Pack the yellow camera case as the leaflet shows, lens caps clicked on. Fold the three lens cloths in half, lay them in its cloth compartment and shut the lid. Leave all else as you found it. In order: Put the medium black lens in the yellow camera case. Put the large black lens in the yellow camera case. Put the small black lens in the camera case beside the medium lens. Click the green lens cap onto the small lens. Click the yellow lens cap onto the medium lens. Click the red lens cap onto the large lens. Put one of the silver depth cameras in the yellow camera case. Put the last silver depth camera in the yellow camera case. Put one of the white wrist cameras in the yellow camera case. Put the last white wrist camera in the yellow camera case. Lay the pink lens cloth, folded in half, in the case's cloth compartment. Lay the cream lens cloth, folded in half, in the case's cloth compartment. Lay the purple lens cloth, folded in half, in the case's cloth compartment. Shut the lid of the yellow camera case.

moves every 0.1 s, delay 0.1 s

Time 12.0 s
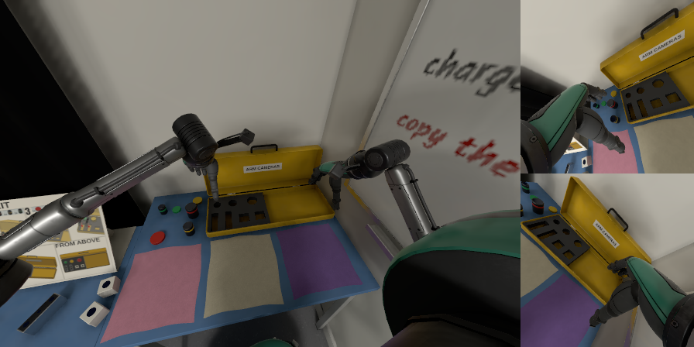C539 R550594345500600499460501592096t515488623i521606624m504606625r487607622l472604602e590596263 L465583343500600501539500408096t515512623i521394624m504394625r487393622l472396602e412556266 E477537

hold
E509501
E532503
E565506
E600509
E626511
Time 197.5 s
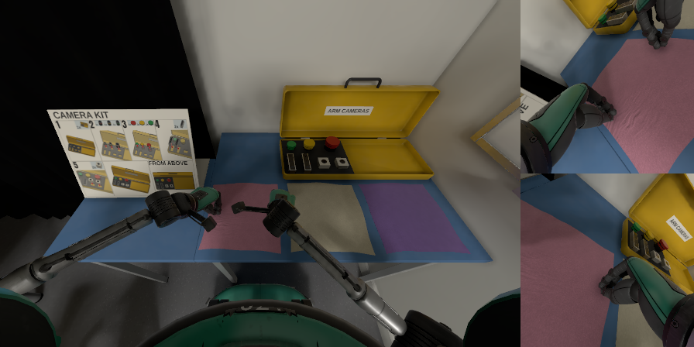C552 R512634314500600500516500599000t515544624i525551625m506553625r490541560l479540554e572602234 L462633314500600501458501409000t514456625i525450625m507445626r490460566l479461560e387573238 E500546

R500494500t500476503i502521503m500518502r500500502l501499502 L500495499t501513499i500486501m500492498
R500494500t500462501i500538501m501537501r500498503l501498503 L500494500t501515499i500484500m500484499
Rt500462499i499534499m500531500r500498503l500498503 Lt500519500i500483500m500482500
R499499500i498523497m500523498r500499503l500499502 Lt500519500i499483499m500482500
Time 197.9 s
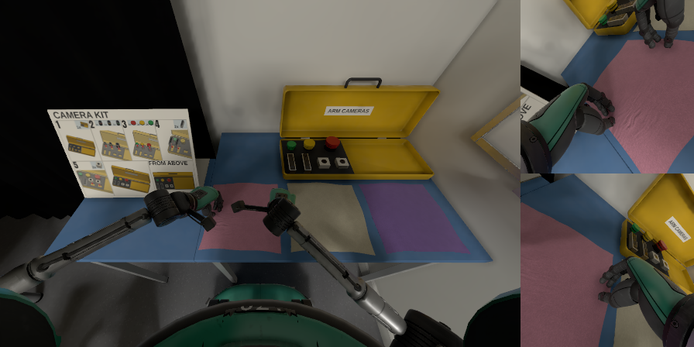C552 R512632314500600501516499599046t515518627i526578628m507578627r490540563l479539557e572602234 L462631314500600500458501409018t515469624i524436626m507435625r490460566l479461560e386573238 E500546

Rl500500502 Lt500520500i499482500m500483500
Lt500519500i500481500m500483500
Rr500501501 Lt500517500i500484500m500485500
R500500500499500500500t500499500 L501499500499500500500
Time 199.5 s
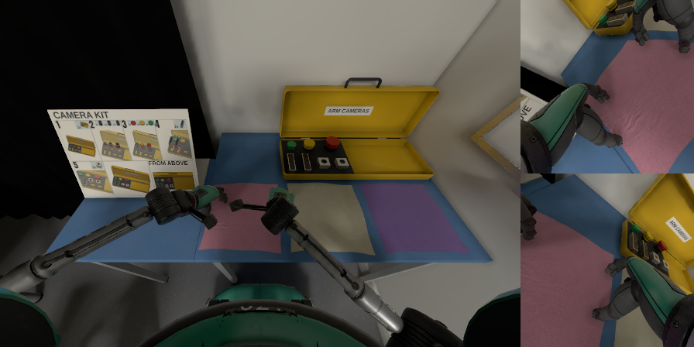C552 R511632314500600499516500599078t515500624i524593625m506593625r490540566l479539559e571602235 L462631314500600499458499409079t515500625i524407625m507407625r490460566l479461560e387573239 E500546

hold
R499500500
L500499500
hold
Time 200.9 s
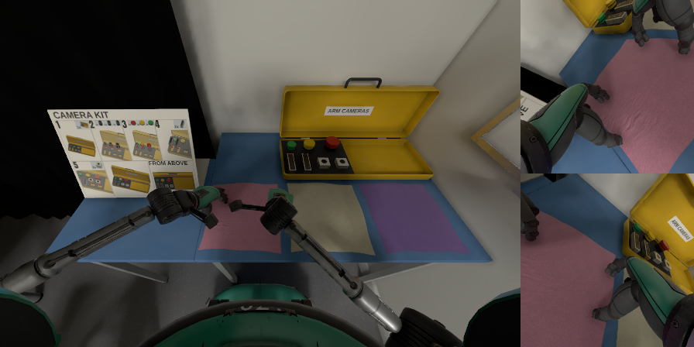C552 R510633314500600499516501599078t515500624i524593625m506593625r490540566l479539559e570602235 L462632314499600499458498409079t515500625i524407625m507407625r490460566l479461560e387574239 E500546

R500505500 L500504500
hold
Lm499498501
R500502500499500501500
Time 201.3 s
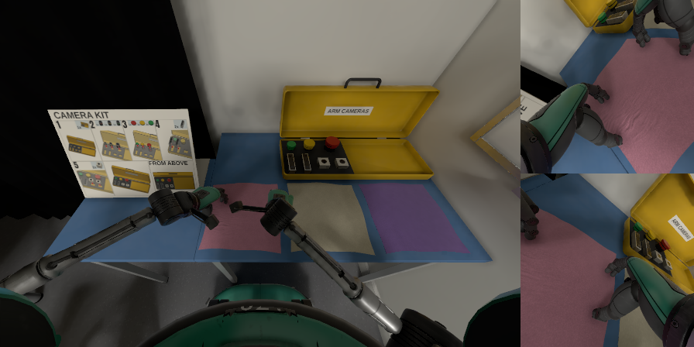C552 R510635314500600499517501599078t515500624i524593625m506593625r490540566l479539559e570602235 L462633315500600499458499409078t515500625i524407625m507407625r490460566l479461560e388575239 E500546

Rm500501501
hold
hold
R500503500 L499504500m500498501
R500504500500500500500m500501501
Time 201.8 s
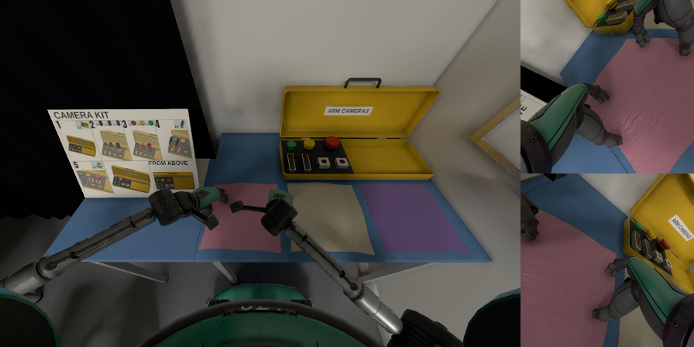C552 R510634314499600499517501599078t515500624i524593625m506593625r490540566l479539559e570602235 L462633315500600500458500409078t515500625i524407625m506407625r490460566l479461560e388574239 E500546

Lm500497501
R500505500500500499500 L499504500499500500500
Rt500504500i499497500m500498500 Lm500500501
R500505500499500500500t501510501i499495501m500496500r500500498l500501499 L499504500499500501500t500493500i500504500m500504500r500500499l500500499
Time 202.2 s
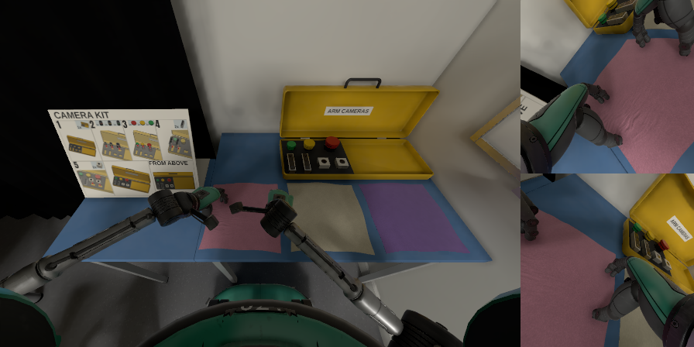C552 R510635314500600501517499599079t514499624i524593625m506593625r490540566l479539559e570602235 L462633315501600500458501409078t515500625i524407625m506408625r490460566l479461560e388574239 E500546

Rt501516501i499492501m500492500r500500497l501500497 Lt501483501i499508501m500509500r500500497l500500497
Lt501473499i499513500m499514499
Rt501513501i500497500m500494500r500500497l501500497 Lt501480499m499513499r500500497
Rt501514500i500498500m500494500r500500497l500500497 Lt501486499r500500497l501499498
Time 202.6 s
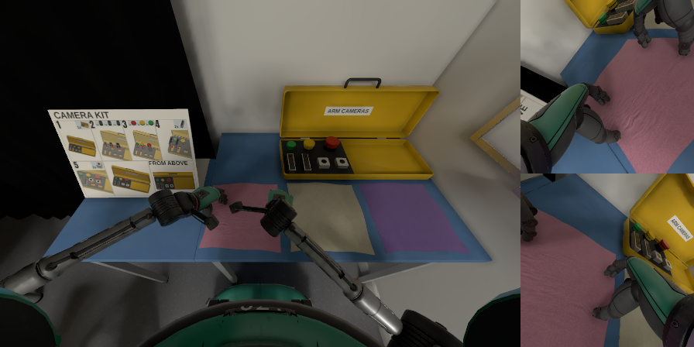C552 R510635314500600500517500599071t514503625i523586626m506590625r491540563l479539557e570602235 L462633315500600500458500409058t515488625i523413626m506417625r490460563l479461557e388575239 E500546

Rt501520499i500495499m500491499 Lt501492498i500510499m500506500l501499498
Rt501519499r500500497l500500498 Lt500497499i500510499r500500497l501499498
Rt502526498i500491500m500488499l500501498 Lt500499500i500508500m500503501r500500499
Rt502521498i500493499r499501497 Lt499507501i500502501m500496501r500500502l501500501
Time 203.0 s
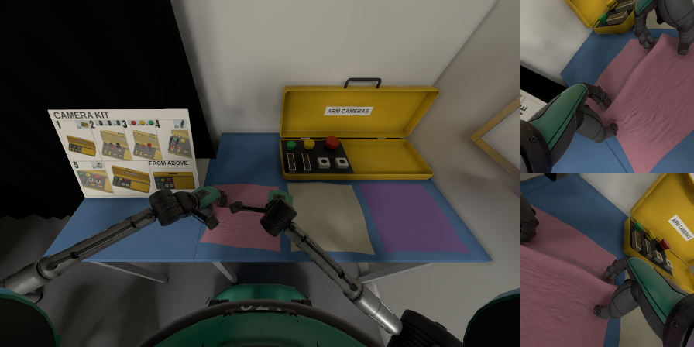C552 R510635314499600499517501599060t514507624i523582625m506583624r491540560l479539554e570602235 L462633315500600500458500409042t516478624i523418625m506425624r490460560l479460555e388575239 E500546

Rt502516499i500494500l500501498 Lt499513501i500496501m500490501r500500504l500501504
Rt501510499i500495499m500497500 Lt499514500i500494500m500489500r500500504l500501505
Rt501508499i500498500r500501499l500501499 Lt500513499m500491500r500500503l500501503
Rt501506500m500500501r500502500 Lt500510499i500494499m500493500r500500502
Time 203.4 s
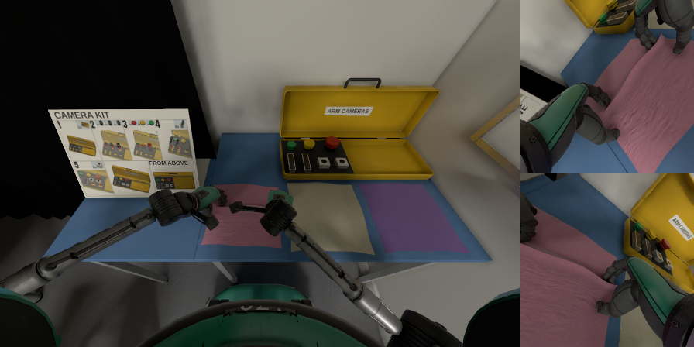C552 R510635314499600499517501599046t514515624i523576625m506576624r490541557l479540552e570602235 L462633315500600500458500409059t515490624i523416626m506416625r490460564l479461559e388575239 E500546

Rt501505500r500501501l500501501 Lt500504500i501494500m500494501
Rt501505500r500500502l501500502 Lt500500501
Rt501504500i501501500l500500502 L500504501t500494501i500501501m500500501
Rt501500500i501505500m500505500r500500502l500500503 Lt501489500i500505500m500504500r500500499l500500499
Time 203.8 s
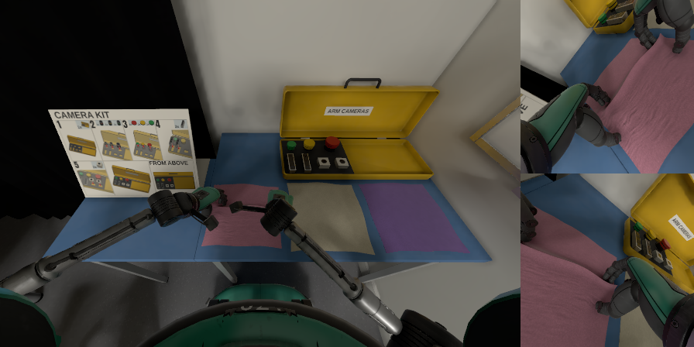C552 R510635314499600499517501599046t514514624i523575625m506575625r490542559l479541553e570602235 L462633315500600501458501409065t515494625i524415626m506414625r490460566l479461559e388574239 E500546

Rt501496500i500509500m500509500r500497504l500500503 Lt500499500i500500499m500500501r499500500l500500501
Rt501495500i500509500m500509500r500499506l500500503 Lt500492500i500505500m500505500r500500499l500500499
Rt501495500m500508501l500499502 Lt501484499i500509500m500509499r500500497l500500497
Rm500506501r500501503l500500502 Lt501487499i500507500m500506499l501500497
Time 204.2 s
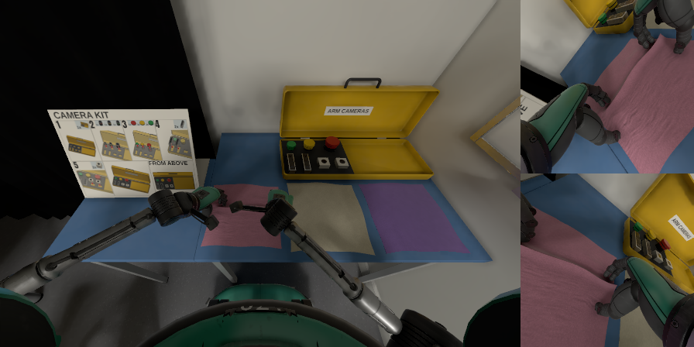C552 R510635314499600500517501599057t515511624i524584625m506583624r490540564l478541557e570602235 L462633315500600500458500409055t515489625i524418625m506419625r490460564l479461558e388575239 E500546

Rt501495500m501505501r500500502 Lt500492500m500505500r500500497
Rm501506501l500500501 Lt500497499i500508499m500503500r500500497l501499498
Rt501495501 Lt499500500i500507500m500502501l500500498
Rt501495501 Lt500501500r500499498l500499498
